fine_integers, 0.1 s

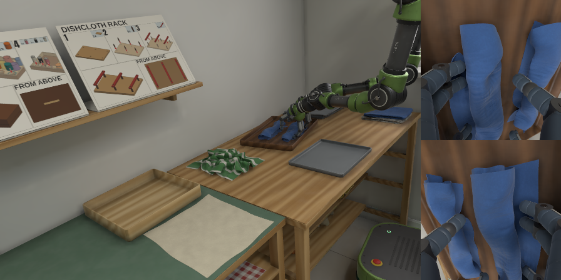R 625 -67 42, 42 0 -91, -91 0 -42, 69, tips 0 -42 145, 12 44 146, -12 45 146. L 612 57 39, 42 0 -91, 91 0 42, 60, tips 0 37 145, 12 -40 147, -12 -39 146. Base. Camera -90 1525 635, 60 -72 -35, -79 -60 -12
62477,-6672,4248,-19820,19885,-4340,6946,0,-4210,14543,1152,4414,14641,-1151,4477,14619,61193,5735,3925,19853,19809,4322,5976,0,3729,14521,1152,-4017,14653,-1152,-3896,14625,0,0,0

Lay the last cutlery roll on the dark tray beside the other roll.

62489,-6675,4437,-20308,20362,-3625,6677,0,-4245,14540,1152,4114,14641,-1151,4089,14619,61204,5730,4116,20311,20277,3556,5911,0,3706,14532,1151,-4051,14728,-1152,-3665,14623,-1,-5,2
